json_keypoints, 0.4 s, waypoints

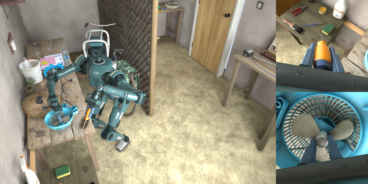R 505 -14 96, 0 0 -100, -35 -94 0, 27. L 441 334 308, 71 12 -70, 5 -99 -13, 30. Base. Camera 1021 1305 1349, -59 -52 -62, -65 76 -1
{"right": {"points": [505.2, -14.9, 216.2, 513.2, 7.7, 96.3, 496.9, -36.6, 96.1]}, "left": {"points": [356.6, 318.8, 392.1, 442.5, 308.9, 305.3, 440.0, 358.4, 311.5]}, "base": [0.0, 0.0, 0.000]}

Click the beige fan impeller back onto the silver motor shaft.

{"right": {"points": [505.5, -15.0, 216.3, 508.6, -4.9, 96.3, 501.5, -24.2, 96.3]}, "left": {"points": [355.6, 318.2, 392.7, 440.9, 323.2, 307.8, 439.9, 343.0, 310.3]}, "base": [0.0, 0.2, 0.000]}
